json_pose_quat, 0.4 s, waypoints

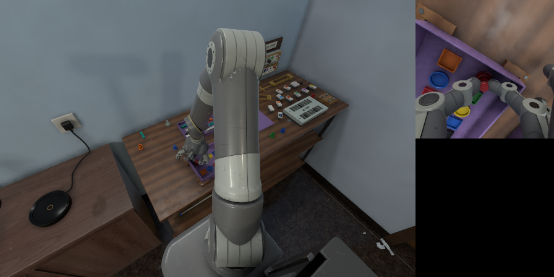R 483 -135 35, 5 3 -100, 87 49 6, 7, tips 0 -18 175, 30 95 176, 0 13 177, -30 94 177. Base. Camera 4 114 842, 54 -36 -76, -55 -83 0
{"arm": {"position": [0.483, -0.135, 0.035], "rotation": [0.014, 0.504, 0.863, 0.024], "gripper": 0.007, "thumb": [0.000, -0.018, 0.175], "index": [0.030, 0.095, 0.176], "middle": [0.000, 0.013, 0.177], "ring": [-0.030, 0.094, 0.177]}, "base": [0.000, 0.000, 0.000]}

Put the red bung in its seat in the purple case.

{"arm": {"position": [0.483, -0.135, 0.033], "rotation": [0.012, 0.504, 0.864, 0.019], "gripper": 0.000, "thumb": [0.000, -0.017, 0.175], "index": [0.030, 0.096, 0.176], "middle": [0.000, 0.012, 0.177]}}
